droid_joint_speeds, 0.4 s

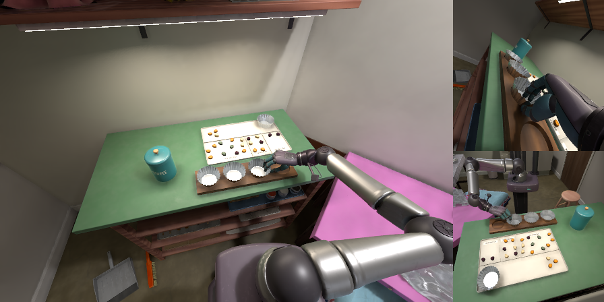R joints 82 84 77 96 -17 59 -91, 479 -72 45, 12 45 -88, 23 85 47, 15, tips 15 32 124, 24 61 126, 6 62 125, -10 40 64, -22 40 58. Torso joints 647. Base. Camera 20 148 691, 67 -3 -74, -5 -100 0

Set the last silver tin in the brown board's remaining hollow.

[0.04, -0.09, 0.08, -0.01, 0.06, 0.09, 0.05, 0.81, 0.000, -0.008, 0.000, 0.000, 0.008, 0.000, 0.000, 0.006, -0.001, 0.000, 0.000, 0.003, 0.003, -0.003, 0.003, 0.000, 0.000, 0.000, 0.000]
